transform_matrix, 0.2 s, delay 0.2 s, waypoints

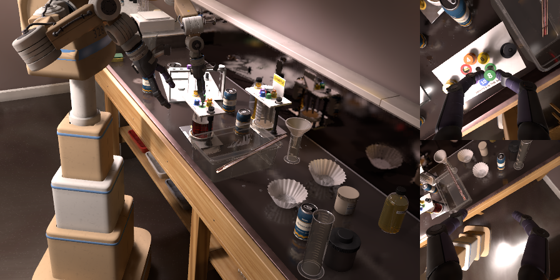R 415 -421 486, 54 17 -82, 3 -98 -18, 84, tips 0 -51 146, 0 50 146. L 474 152 225, 20 0 -98, -3 -100 0, 16, tips 0 17 145, 0 -16 146. Base. Camera 601 -1649 1059, -4 86 -50, 99 8 7
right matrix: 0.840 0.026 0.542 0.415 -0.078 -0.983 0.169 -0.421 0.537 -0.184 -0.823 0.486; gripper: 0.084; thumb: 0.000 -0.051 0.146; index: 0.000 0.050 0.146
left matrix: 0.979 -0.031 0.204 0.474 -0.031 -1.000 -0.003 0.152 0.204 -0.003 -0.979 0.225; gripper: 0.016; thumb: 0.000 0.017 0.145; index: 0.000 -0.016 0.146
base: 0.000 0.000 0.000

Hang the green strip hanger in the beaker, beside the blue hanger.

right matrix: 0.839 0.026 0.543 0.415 -0.076 -0.983 0.165 -0.420 0.538 -0.180 -0.824 0.487
left matrix: 0.977 -0.045 0.210 0.473 -0.044 -0.999 -0.011 0.152 0.211 0.001 -0.978 0.210; gripper: 0.001; thumb: 0.000 0.002 0.139; index: 0.000 0.009 0.134
